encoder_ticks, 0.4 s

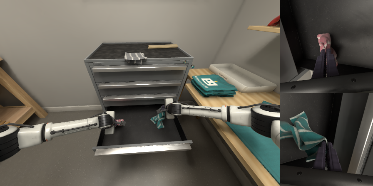R joints 71 37 -106 82 27 -42 -8, 650 -217 594, 68 2 -73, 73 1 68, 6. L joints 62 34 -96 93 33 -61 -11, 550 157 558, 50 1 -87, -87 -1 -50, 4. Torso joints 196. Base. Head -3 40. Camera 155 -4 1175, 77 -4 -64, -5 -100 0
2857,2466,842,2980,2358,1569,1962,6,2750,2435,955,3103,2418,1353,1919,4,196,0,0,2048,2014,2502

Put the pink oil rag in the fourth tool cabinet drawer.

2857,2466,842,2980,2358,1569,1963,4,2741,2441,954,3113,2425,1352,1920,4,196,0,0,2048,2014,2503
